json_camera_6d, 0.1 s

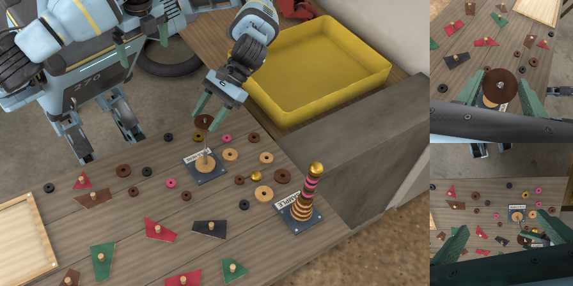R -173 -226 1025, -1 63 78, 74 -52 43, 110. L -27 -61 1087, -54 81 23, -68 -58 45, 55. Base. Camera 1033, 1 -63 -78
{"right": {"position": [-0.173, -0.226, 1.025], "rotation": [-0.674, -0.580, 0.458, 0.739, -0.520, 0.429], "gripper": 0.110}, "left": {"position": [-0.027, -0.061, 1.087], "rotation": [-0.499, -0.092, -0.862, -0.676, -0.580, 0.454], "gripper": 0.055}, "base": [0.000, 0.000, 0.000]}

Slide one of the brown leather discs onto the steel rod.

{"right": {"position": [-0.173, -0.226, 1.025], "rotation": [-0.674, -0.580, 0.458, 0.739, -0.519, 0.429], "gripper": 0.110}, "left": {"position": [-0.026, -0.039, 1.118], "rotation": [-0.437, -0.177, -0.882, -0.676, -0.582, 0.452], "gripper": 0.046}, "base": [0.000, 0.000, 0.000]}
